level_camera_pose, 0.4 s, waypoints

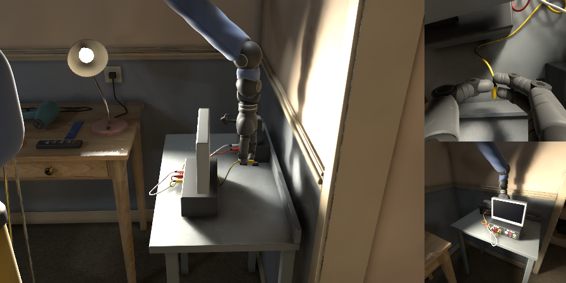R 112 705 1213, -1 99 -12, 22 12 97, 1, tips 0 -15 158, 15 5 160, -15 13 161. Base. Camera 787, 0 46 89, 100 0 0
R528676553499599488522512597001t500500500i500500500m500500500 B500500500

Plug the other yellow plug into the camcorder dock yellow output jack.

R511674588506596472511527596000t500507496i500494496m500492496
